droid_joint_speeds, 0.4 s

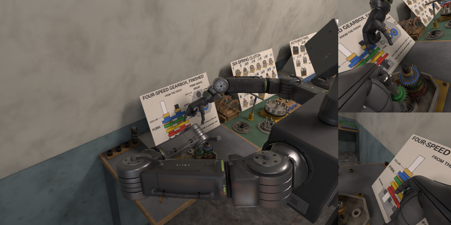R joints 71 40 -80 87 97 -47 6, 557 -68 152, -27 33 -91, 77 63 0, 48, tips 13 -2 105, 13 81 105, 6 36 62, -9 34 55, -18 33 50. L joints 74 43 -98 123 42 -50 69, 428 22 112, -12 -21 -97, -86 51 0, 19, tips 13 -17 104, 13 -60 105, 6 -37 53, -9 -35 47, -18 -34 43. Torso joints 810. Base. Camera -58 611 825, 62 -54 -57, -64 -77 3

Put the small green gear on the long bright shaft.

[0.00, 0.00, 0.00, 0.00, 0.00, 0.00, 0.00, 0.40, 0.000, 0.000, 0.000, 0.000, 0.000, 0.000, 0.000, 0.000, 0.000, 0.000, 0.000, 0.000, 0.000, 0.000, 0.000, -0.02, -0.01, -0.02, -0.03, -0.04, 0.03, 0.01, 0.96, 0.000, 0.000, 0.000, 0.000, 0.000, 0.000, 0.000, 0.000, 0.000, 0.000, 0.000, 0.000, 0.000, 0.000, 0.000, 0.001, 0.000, 0.000, 0.000]
